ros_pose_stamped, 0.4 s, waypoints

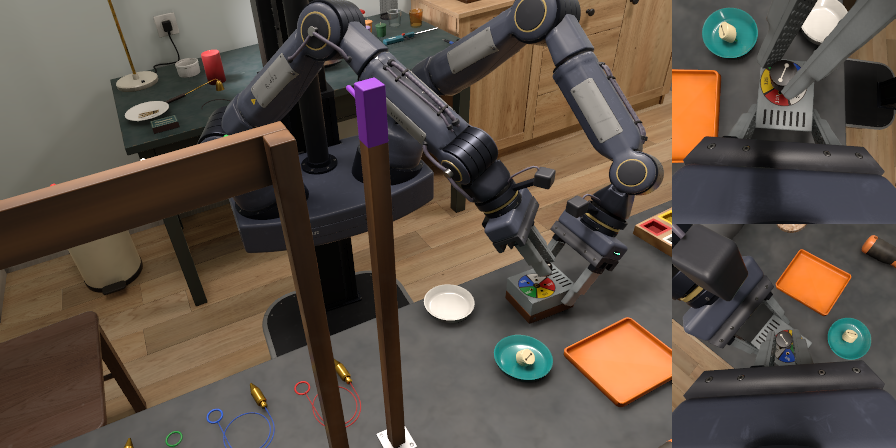R 547 221 103, 43 42 -80, 70 -72 0, 23. L 541 255 36, 2 -56 -83, -100 -4 0, 70. Camera 1095 -252 724, -78 19 -60, 31 94 -11
right_pose: {position: {x: 0.5467, y: 0.2208, z: 0.1028}, orientation: {x: -0.880, y: -0.357, z: -0.290, w: 0.118}}
right_gripper: {position: 0.0229}
left_pose: {position: {x: 0.5411, y: 0.2553, z: 0.0357}, orientation: {x: 0.689, y: -0.664, z: 0.208, w: 0.202}}
left_gripper: {position: 0.0699}

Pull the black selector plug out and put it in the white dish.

right_pose: {position: {x: 0.5026, y: 0.1177, z: 0.0870}, orientation: {x: -0.867, y: -0.400, z: -0.270, w: 0.124}}
right_gripper: {position: 0.0003}
left_pose: {position: {x: 0.5407, y: 0.2564, z: 0.0347}, orientation: {x: 0.689, y: -0.664, z: 0.208, w: 0.202}}
left_gripper: {position: 0.0540}
